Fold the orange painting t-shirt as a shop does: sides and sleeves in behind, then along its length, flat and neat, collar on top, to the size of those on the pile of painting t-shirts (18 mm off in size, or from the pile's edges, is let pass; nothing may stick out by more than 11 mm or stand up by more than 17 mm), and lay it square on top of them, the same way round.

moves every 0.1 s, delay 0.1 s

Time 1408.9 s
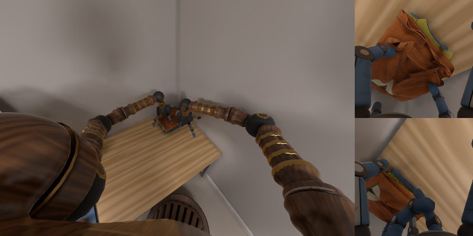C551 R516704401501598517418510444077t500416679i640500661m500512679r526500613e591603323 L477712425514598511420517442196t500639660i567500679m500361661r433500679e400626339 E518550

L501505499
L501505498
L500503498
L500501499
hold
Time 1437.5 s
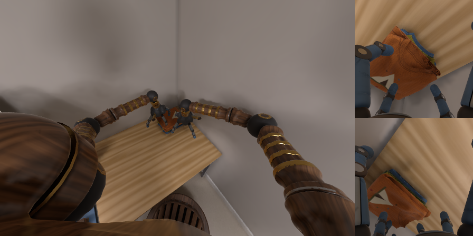C551 R516703399500598518418510444196t500383675i640500661m500617675r382500675e594604323 L467704417513599509418516444191t500639660i572500679m500429682r425500679e389623333 E518550

R500496489 L511497506499500502500m500513498
R500497489500500501500e505498499 L511497506499500502500m500513498
R499497488 L511497507499500502500m500512498
R499497488500500501500 L511498508499500502500m500512497
R501497489 L511498508m500512497
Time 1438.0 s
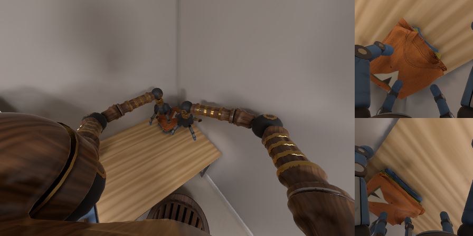C551 R516702393498598518418509443196t500383675i640500661m500617675r382500675e598603322 L473704421509599506418511444171t500639660i572500679m500448680r425500679e397620340 E518550

R502498489500500501500 L513498507499500502500m500512496
R503498489500500502500 L514497506m500512496
R503498490 L514497506500500502500m500512495
R506498492 L513498506500500502500m500511495
R506498493 L513498505499500502500m500511495
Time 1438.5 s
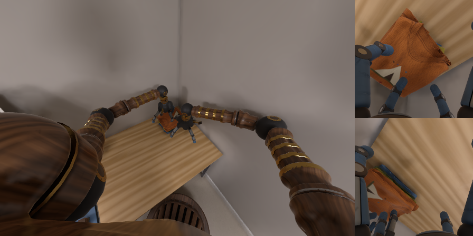C551 R516701388497598518418508443196t500383675i640500661m500617675r382500675e605604320 L481703426507600504418508444153t500639660i572500679m500466674r425500679e408618347 E518550

R507499494500501502500 L510498505m500511494
R506499494 L510497504500500502500m500510494
R505499499500500501500 L505499499500500501500m500510494 B500500500
R505499500 Lm500510493
Lm500510493
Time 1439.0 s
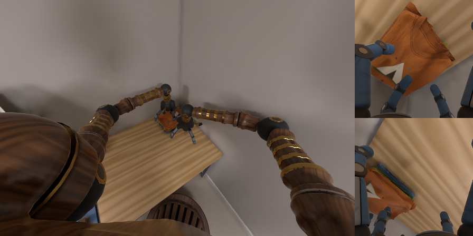C551 R517700386497598518418507444196t500383675i640500661m500617675r385496676e608604320 L485703429505600503417506445137t500639660i571503679m500482665r425500679e414617350 E518550

L504499499m500509493
Lm500509492
R503500499 Lm500509492
Re493509499 Lm500508492
Re493520494 Lm500508492
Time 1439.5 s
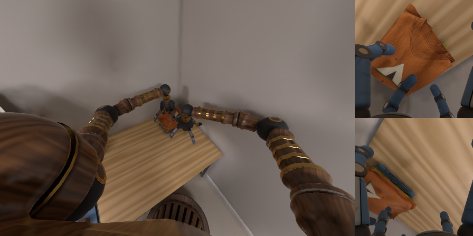C550 R516700386496598518418507444196t500383675i640500661m500617675r385497676e607605320 L484703428505600503417506444123t500639660i570502679m500497654r425500679e413617350 E518550

R503500501500500500500 L502500500500500500500m500507491
Lm500507491
L503499500m500507491
Lm500506491
Lm500506491
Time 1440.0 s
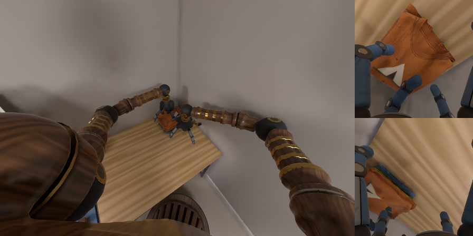C550 R515700387497598518417508444196t500383675i640500661m500617675r385498676e605605321 L483703429505600503417506445112t500639660i571502679m500508641r425500679e412617350 E518550

R502500500500500500500r507502502 Lm500505491 B500500500
Rr512502504 Lm500505491
Rr513502505 Lm500505492
Rr513501504 Lm500505493
Rr513500503 Lm500505494
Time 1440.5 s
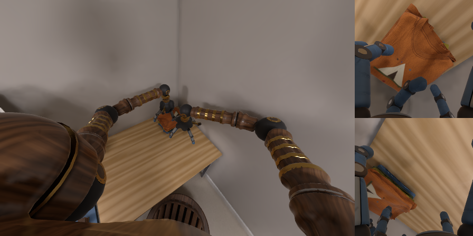C550 R514700387497598519417508445196t500383675i640500661m500617675r395500680e603605321 L482703429505600503417506445104t500639660i571500679m500516627r425500679e411617351 E518550

Rr513500503 Lm500504494
Rr513500502 Lm500504494
Rr513500502 Lm500504494
Rr511500501 Lm500504494
Rt500499500r509500500 Lm500503495
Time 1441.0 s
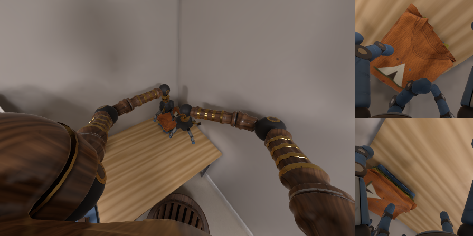C550 R514700387497598519417508444196t500384675i640500661m500617675r415500684e603605322 L482703429505600503417506445097t500639660i572500679m500523618r425500679e411617351 E518550

Rr506500500
Rr505500499
Rr505500499
Rr504500499
Rr505500499e498511496
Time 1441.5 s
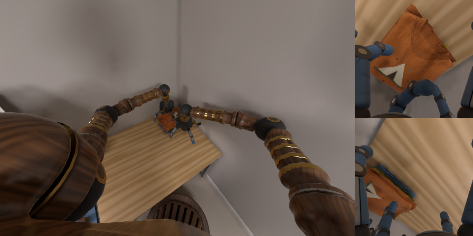C550 R514700387497598519417508444196t500383675i640500661m500617675r426500684e603605322 L482703429505600503417506445094t500639660i572500679m500525614r425500679e410617351 E518550

Rr505500499e498523491
R502500500
Rr504500499
Rr504500499
Rr504500499
Rr503500498
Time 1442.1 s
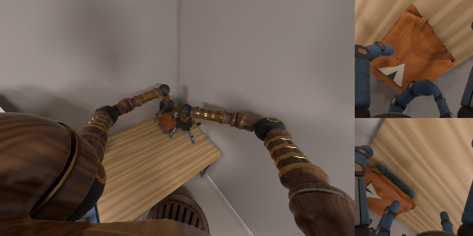C550 R513700387497598518417508444196t500383675i640500661m500617675r434500682e602606322 L482703429505600503417506445094t500639660i572500679m500525614r425500679e410617351 E518550

R500500499r503500498
R497500497r503500498
R495501496r503500499
R495500495
R497500497
R503500501
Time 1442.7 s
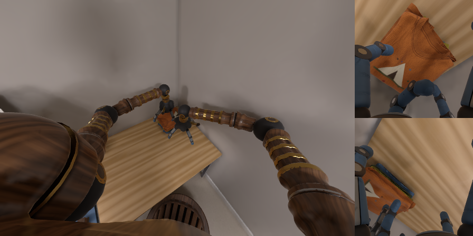C550 R511700385497598518417508444196t500383675i640500661m500617675r439500679e601606321 L481703429505600503417506445094t500639660i572500679m500525614r425500679e409617350 E518550

hold
hold
R501499499500502501500
R499498499500504501500
R497499497500505501500
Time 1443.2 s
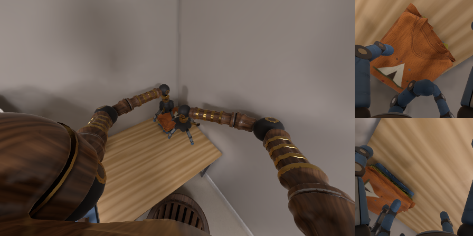C551 R511700385497598518417508445196t500383675i640500661m500617675r440500679e601606321 L481703429505600503417506445094t500639660i572500679m500525614r425500679e409617349 E518550

R494499496500506501500
R493499495500507501500
R492498495500507501500
R490498494499508501500
R490497493499509502500
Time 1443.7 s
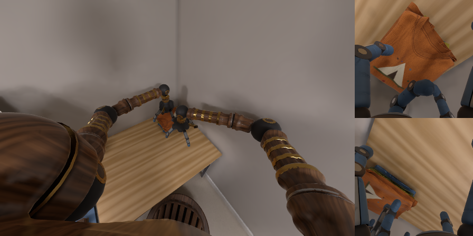C551 R507700383497598518411506456196t500383675i640500661m500617675r440500679e598608320 L481703428505600503417506445094t500639660i572500679m500525614r425500679e408617348 E518550

R491498493500509502500
R492499494500508501500
R491498495500508501500e491501502
R491498495500508502500
R493498495499507502500
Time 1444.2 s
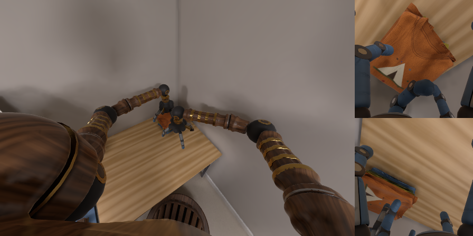C551 R501699380497598518404503471196t500383675i640500661m500617675r440500679e594610320 L481703428505600503417506445094t500639660i572500679m500525614r425500679e408617348 E518550

R494498495499506501500
R494498496500506501500
R495499496500505501500
R497499497
hold
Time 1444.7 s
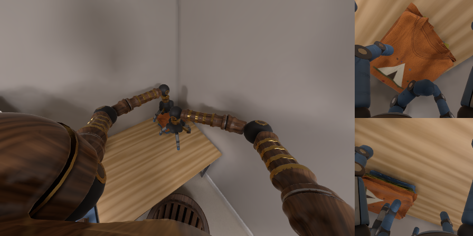C551 R498699378497599517401500483196t500383675i640500661m500617675r440500679e592612320 L481703428505600503417506445094t500639660i572500679m500525614r425500679e408617348 E518550

hold
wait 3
R501500499
hold
hold
hold
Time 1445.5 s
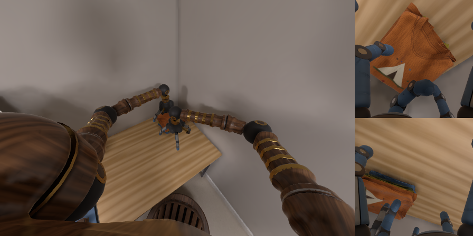C551 R497699378497599517401500483196t500383675i640500661m500617675r440500679e591612320 L481703428505600503417506445094t500639660i572500679m500525614r425500679e408617348 E518550

L503499500
L505500501
L507501502500500501500
L508502503
L508503503500500501500
L507504503
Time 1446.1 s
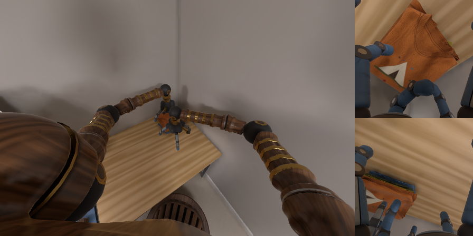C551 R497699378497599517401500483196t500383675i640500661m500617675r440500679e591612320 L483704429504600503417505445094t500639660i572500679m500525614r425500679e411617350 E518550

L508504503500500501500
L507505503
L507506502500499501500
L507506501500499502500
L506506502
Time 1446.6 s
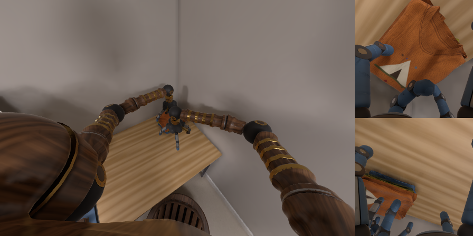C551 R497699378497599517401500483196t500383675i640500661m500617675r440500679e591612320 L487708432503600502417503444094t500639660i572500679m500525614r425500679e418617352 E518550

L505507501500500501500
L503508501
L504508500500500501500
L503508499
L502507499
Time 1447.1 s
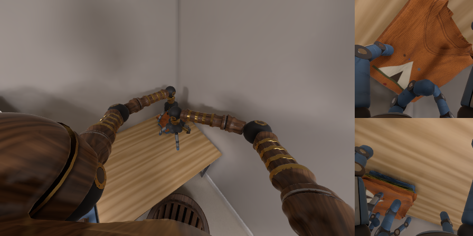C551 R497699378497599517401500483196t500383675i640500661m500617675r440500679e591612320 L489712433500600501417501444094t500639660i572500679m500525614r425500679e423618353 E518550

L501505499500500501500
L501504498
hold
hold
hold
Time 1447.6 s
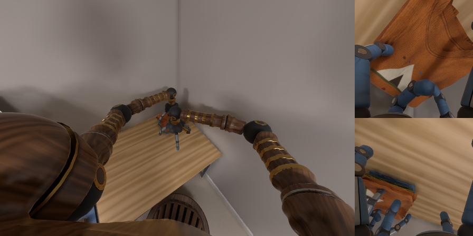C551 R497699378497599517401500483196t500383675i640500661m500617675r440500679e591612320 L489716433499600501417500444094t500639660i572500679m500525614r425500679e426619353 E518550

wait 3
L501499498
L502499497
L502499497
L502499497
L502499496
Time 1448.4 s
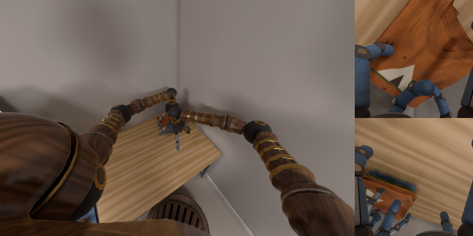C551 R497699378497599517401500483196t500383675i640500661m500617675r440500679e591612320 L490715433499600501417500444094t500639660i572500679m500525614r425500679e425620353 E518550

L502499496
hold
L502499497
hold
hold
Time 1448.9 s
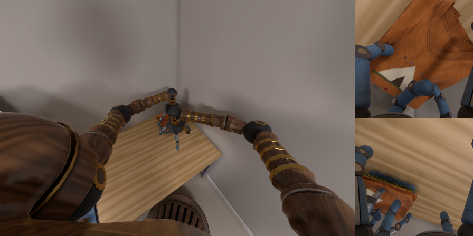C551 R497699378497599517401500483196t500383675i640500661m500617675r440500679e591612320 L490716432499600501417500444094t500639660i571500679m500525614r425500679e425620353 E518550

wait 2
L500496498
L501493498
L501491499e502494504
L501490499
L501489499
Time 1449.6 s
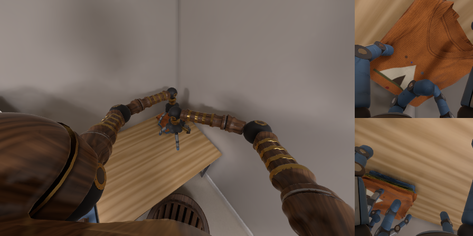C551 R497699378497599517401500483196t500383675i640500661m500617675r440500679e591612320 L491713432499600501417500444094t500639660i571500679m500525614r425500679e424619353 E518550

L503489500
L504488501
L505488502
L506490503
L507491503
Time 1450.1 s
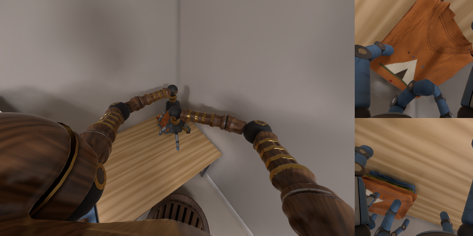C551 R497699378497599517401500483196t500383675i640500661m500617675r440500679e591612320 L492708433499600501417500444094t500639660i572500679m500525614r425500679e424616355 E518550

L507493504
L507494504
L508495504500500500500
L507495504
L507496503
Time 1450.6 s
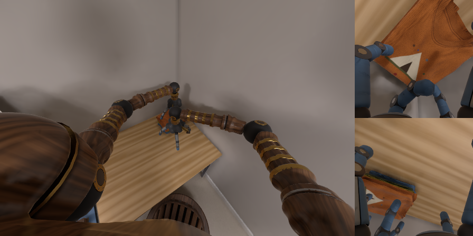C551 R497699378497599517401500483196t500383675i640500661m500617675r440500679e591612320 L496705436500600500417500444094t500639660i572500679m500525614r425500679e429614357 E518550

L506498502
L504498501500500499500
hold
L500499498500500500500
hold
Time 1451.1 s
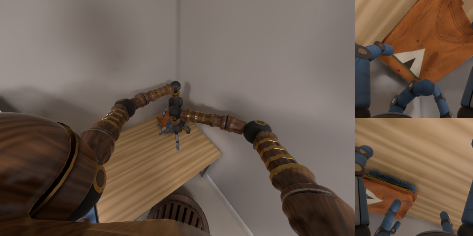C551 R497699378497599517401500483196t500383675i640500661m500617675r440500679e591612320 L498704437500600500417500444094t500639660i572500679m500525614r425500679e432613358 E518550

hold
hold
L503499500
L505499502
L507499502
L507500502
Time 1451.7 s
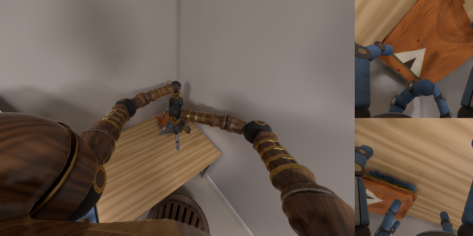C551 R497699378497599517401500483196t500383675i640500661m500617675r440500679e591612320 L499704438500600500417500444094t500639660i572500679m500525614r425500679e433613358 E518550

L507501503
L508502503
L507503503
L507503503
L507503503
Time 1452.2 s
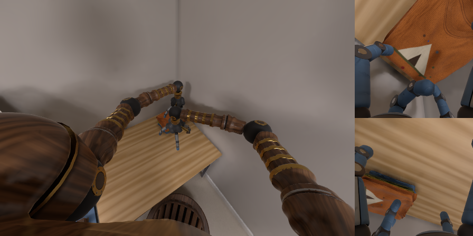C551 R497699378497599517401500483196t500383675i640500661m500617675r440500679e591612320 L502706440500600500417500444094t500639660i572500679m500525614r425500679e439612359 E518550

L506504503501500501500
L506506502
L506507501
L505508500
L503508500
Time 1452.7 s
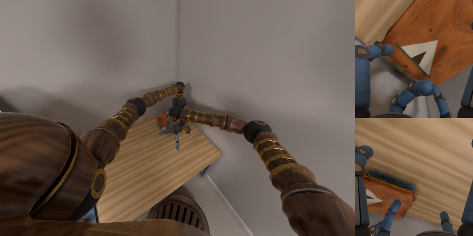C551 R497699378497599517401500483196t500383675i640500661m500617675r440500679e591612320 L506709443499600500417500444094t500639660i572500679m500525614r425500679e447612360 E518550

L502508500
L501507499
L500506498
L501506498501500500500
L501505498
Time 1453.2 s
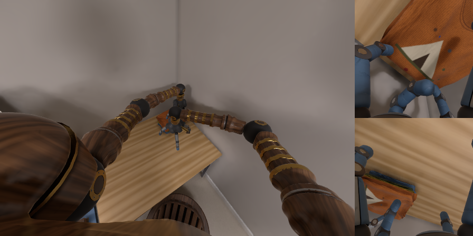C551 R497699378497599517401500483196t500383675i640500661m500617675r440500679e591612320 L507714443499600500417500444094t500639660i572500679m500525614r425500679e451614359 E518550

L501504498
hold
hold
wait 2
L500501497
hold
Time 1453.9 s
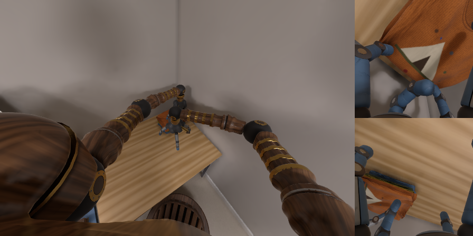C551 R497699378497599517401500483196t500383675i640500661m500617675r440500679e591612320 L507716444500600501417500444094t500639660i572501679m500525614r425500679e453614359 E518550

hold
L500499498e508495502
L500496498e506495502
L500493498e505496501
L500490497
L499488498
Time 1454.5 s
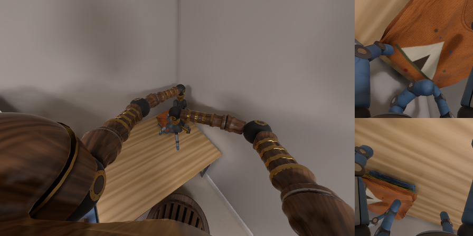C551 R497699378497599517401500483196t500383675i640500661m500617675r440500679e591612320 L507714444499600501417500444094t500639660i572500679m500525614r425500679e451613359 E518550

L499488498
L500489498
L500490498499500499500
L500491498
L500492498
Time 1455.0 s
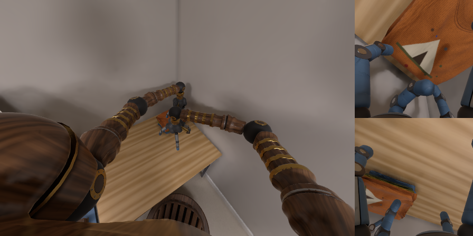C551 R497699378497599517401500483196t500383675i640500661m500617675r440500679e591612320 L506709444500600500417500444094t500639660i572500679m500525614r425500679e448612360 E518550

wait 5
L501498498
hold
hold
hold
Li491500501r510500500
Lr510500501
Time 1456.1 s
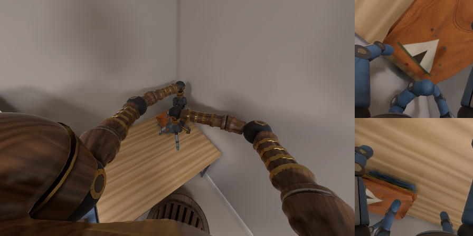C551 R497699378497599517401500483196t500383675i640500661m500617675r440500679e591612320 L507708444500600500417500444094t500639660i572500679m500525614r425500679e447611360 E518550

Li491500501r509500501
Li491500500r509500501
Li491500500r509500500
Li491500500r509500500
Li491500500r509500500
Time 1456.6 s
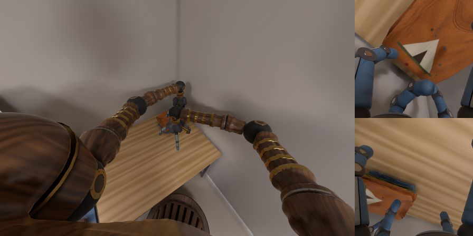C551 R497699378497599517401500483196t500383675i640500661m500617675r440500679e591612320 L507708444500600500417500444094t500639660i559500680m500525614r439500680e447611360 E518550

Li491500499r509500500
Li491500499r509500499
Lr508500499
Li497500500
hold
